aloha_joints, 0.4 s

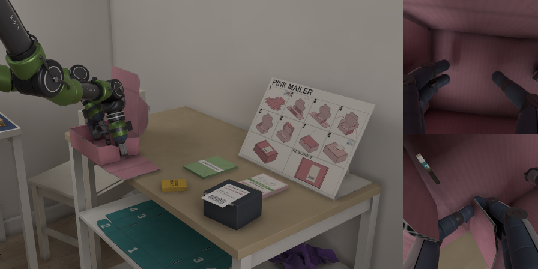R joints -25 23 53 -19 -85 -35, 574 -13 817, 29 27 -92, 35 87 36, 0, tips 0 -3 141, 12 10 146, -12 10 147. L joints -6 11 73 38 -73 79, 570 115 841, 25 4 -97, -6 -100 -6, 60, tips 0 40 145, 12 -38 146, -12 -38 147. Torso joints 756. Base. Camera -295 -1386 1481, 63 70 -35, 74 -67 0
[-0.099, 0.189, 1.266, 0.670, -1.269, 1.372, 0.48, 0.000, 0.040, 0.145, 0.012, -0.038, 0.146, -0.012, -0.038, 0.147, -0.432, 0.394, 0.931, -0.327, -1.487, -0.613, 0.00, 0.000, -0.003, 0.141, 0.012, 0.010, 0.146, -0.012, 0.010, 0.147, 0.756, 0.000, 0.000, 0.000]

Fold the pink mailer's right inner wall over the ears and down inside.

[-0.096, 0.224, 1.111, 0.700, -1.178, 1.288, 0.48, 0.000, 0.039, 0.145, 0.012, -0.038, 0.146, -0.012, -0.038, 0.146, -0.438, 0.404, 0.905, -0.336, -1.491, -0.607, 0.00, 0.000, 0.008, 0.136, 0.012, -0.009, 0.139, -0.012, -0.006, 0.140, 0.755, 0.000, 0.000, 0.000]
